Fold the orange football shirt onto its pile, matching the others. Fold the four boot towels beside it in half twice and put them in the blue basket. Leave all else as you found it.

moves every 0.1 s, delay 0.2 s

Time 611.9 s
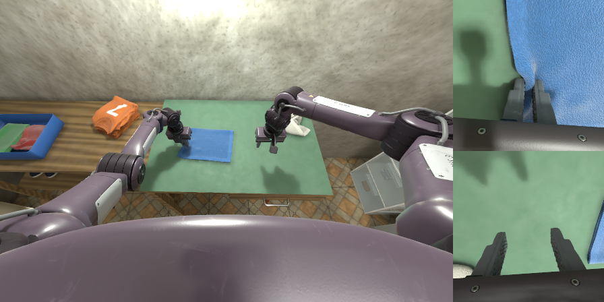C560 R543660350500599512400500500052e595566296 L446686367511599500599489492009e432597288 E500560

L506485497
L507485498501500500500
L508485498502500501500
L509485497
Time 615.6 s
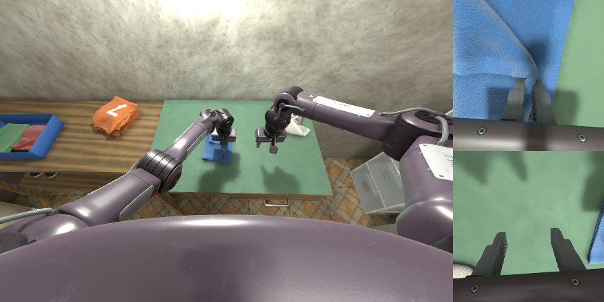C560 R542660350500599512400500500052e595566296 L496683363500600502600500492009e457594290 E500560

hold
L498499497
hold
hold
hold
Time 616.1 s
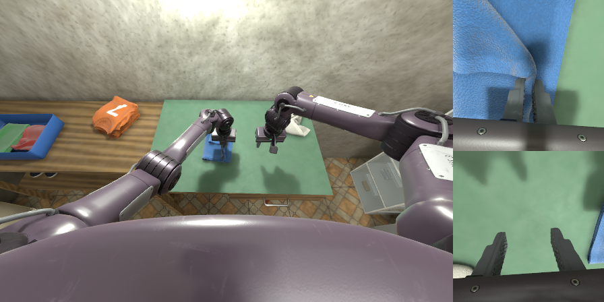C560 R542660350500599512400500500052e595566296 L496683362500600502600500492009e456595289 E500560

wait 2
L502498498500500500510
L505498498500500500520
L506498497
L506499497500500500530
L506499497
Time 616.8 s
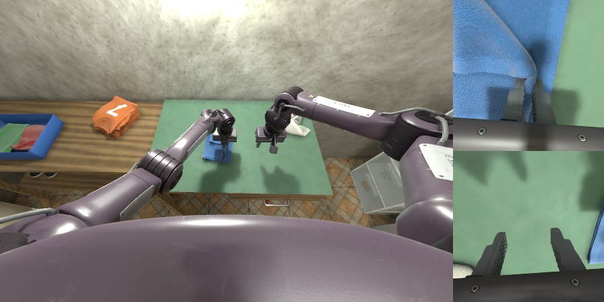C560 R542660350500599512400500500052e595566296 L498683362500600502600500492023e458594290 E500560

L506498497500500500512
L506497497
L506498498500500500510
L506499498
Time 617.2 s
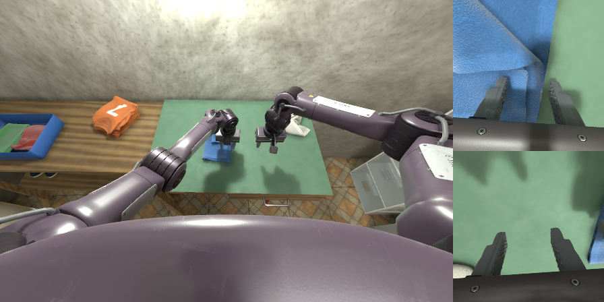C560 R542660350500599512400500500052e595566296 L501683362500600501600500492050e460593290 E500560

L506497497
L503490497
L500484497
L499482498
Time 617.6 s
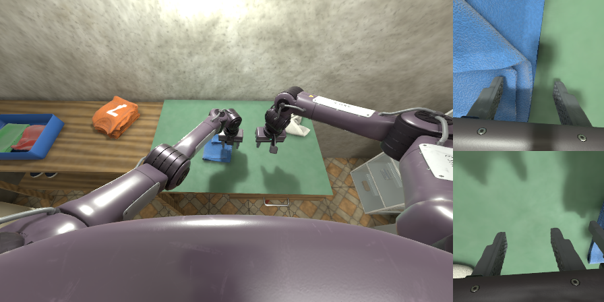C560 R542660350500599512400500500052e595566296 L504681362500600501600500492060e462591291 E500560

L500483497e498505496
L500482498e499505496
L499483497500500500492e499502499
L495484498
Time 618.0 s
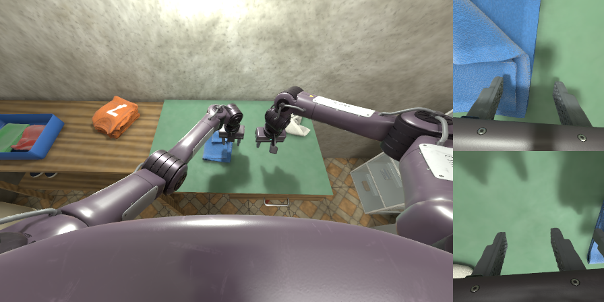C560 R542660350500599512400500500052e595566296 L505674362500600501600500492060e460595288 E500560

L489487498501499500500
L485487498
L484486497501499499500
L482486497500498500500
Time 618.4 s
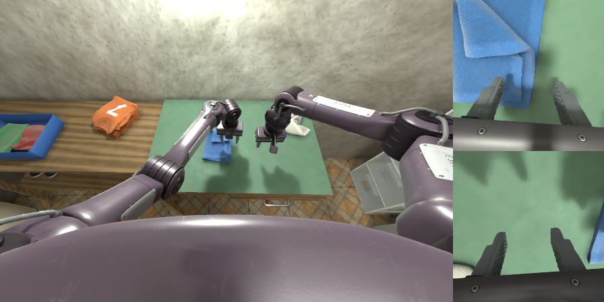C560 R542660350500599512400500500052e595566296 L500667361500600503600500493052e457598286 E500560

L479487498500498500500
L477489499500499500500
L476493498500499500500
L474494499500499500500
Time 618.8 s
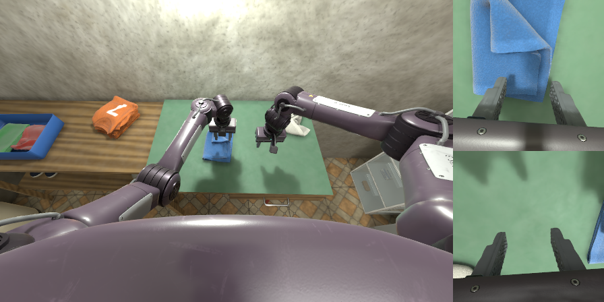C560 R542660350500599512400500500052e595566296 L491662361500600503600500495052e454602282 E500560

L473495498499499499500
L473495499499499499500
L473495499499499499500
L472496499498499499500
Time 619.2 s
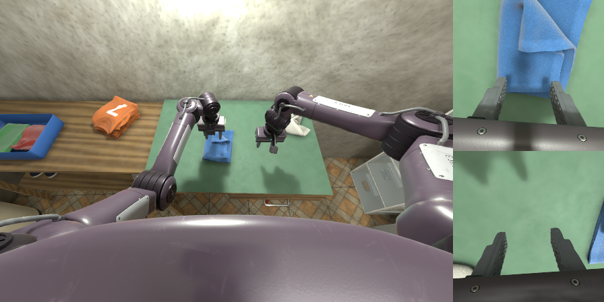C560 R542660350500599512400500500052e595566296 L480660361501600502600499497052e452604280 E500560

L473496500498499498500
L474496501499499498500
L474497501498499498500
L475498500
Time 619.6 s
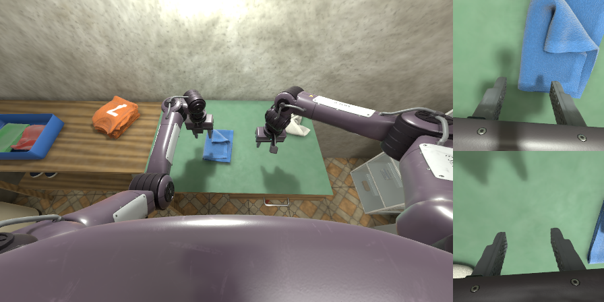C560 R542660350500599512400500500052e595566296 L469659362504600500600496499052e450604280 E500560

L478498500498500499500
L480498500498500498500e494497504
L484498500
L491499499499500500500
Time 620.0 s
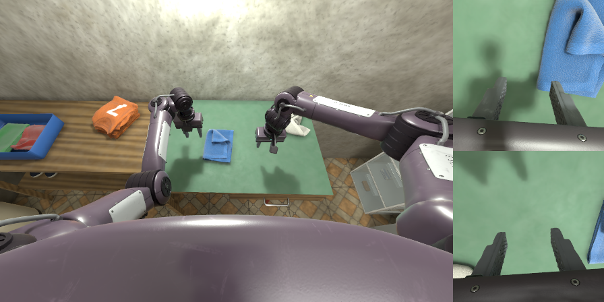C560 R543660350500599512400500500052e595566296 L459659362507600497600493499052e449604281 E500560

hold
hold
L500499498
B501501500
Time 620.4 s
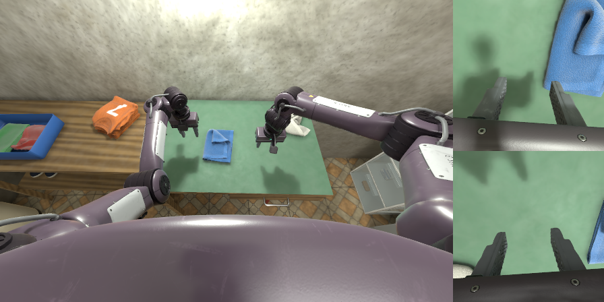C560 R543660350500599512400500500052e595566296 L457659363507600496600493499052e448603281 E500560

B504508497
B511520492
B519533486
B524543483
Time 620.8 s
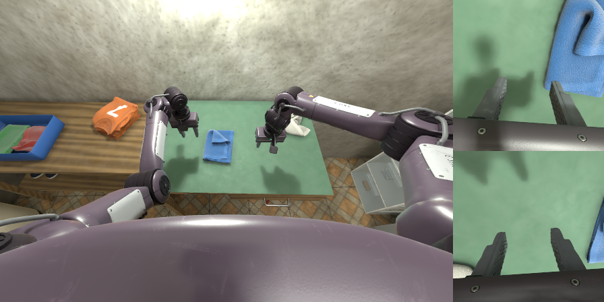C560 R542660350500599512400499500052e593566297 L456658363506600496600494499052e446604283 E500560

B526546483
B524543484
B519534486
B512521490
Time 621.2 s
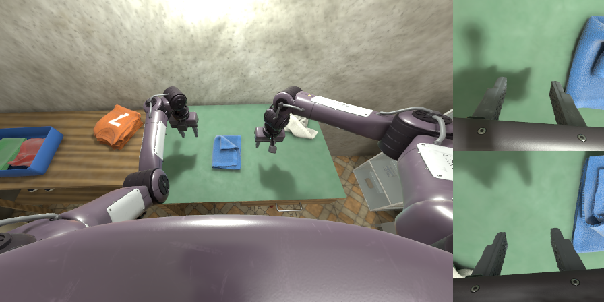C560 R543660350501599512400500500052e597566295 L458659362507600496600493499052e450603281 E500560

B505507496
hold
hold
hold
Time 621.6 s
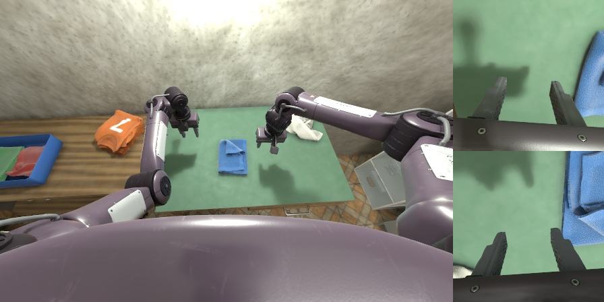C560 R543660349500599512400500500052e596566295 L458658362506600496600493499052e448604281 E500560

hold
hold
hold
hold
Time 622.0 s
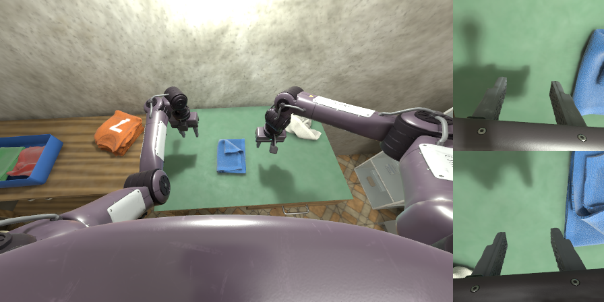C560 R543660350500599512400500500052e595566296 L457659363507600496600493499052e448603281 E500560

hold
R492499499500500500482
R482499501500500499500 L499499499
R476500502500500498500
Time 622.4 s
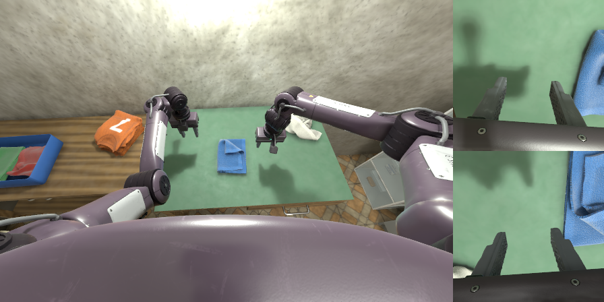C560 R541660350500599512400500500052e594566297 L457659363507600496600493499052e448604281 E500560

R474500502500500498500
R473500502500500498500
R473501502500500498500
R472502502500500498500
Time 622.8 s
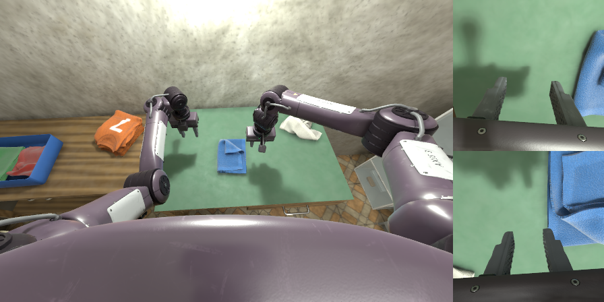C560 R529661351503599512400503500034e585568301 L457659363507600496600493499052e448603281 E500560

R472503501500500498500
R473503501500499497500
R475504502
R476505502500500498500
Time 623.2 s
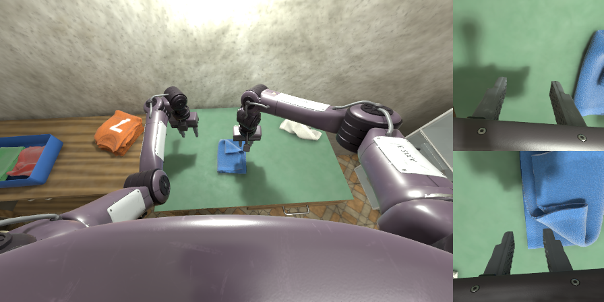C560 R517662353507599511400507499034e571570305 L457659363507600496600493499052e448603281 E500560

R478505501500500497500e466500504
R480506501500500497500e467499502
R482507501500500498500
R485508499500500498500
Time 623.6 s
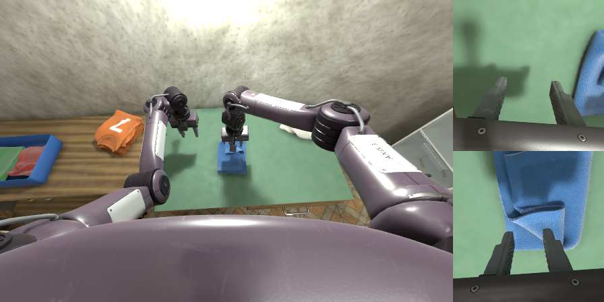C560 R507665354511599511401511500034e558570306 L457659363507600496600493499052e448603281 E500560

R488508499500500498500
R490511499500500498500
R492515499
R494518499
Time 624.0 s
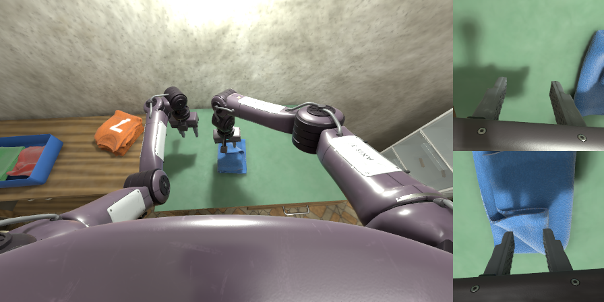C560 R502670354514599510401514500034e547572305 L457659363507600496600493499052e448603281 E500560

R497520499
R499520498
R500518498
R501515498
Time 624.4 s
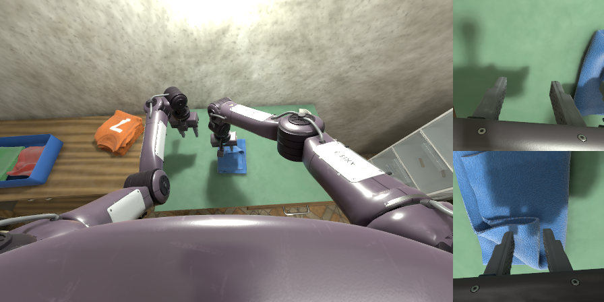C560 R500680354514598510401514500034e539576302 L457659363507600496600493499052e448603281 E500560

R501511499
R501506498
hold
hold
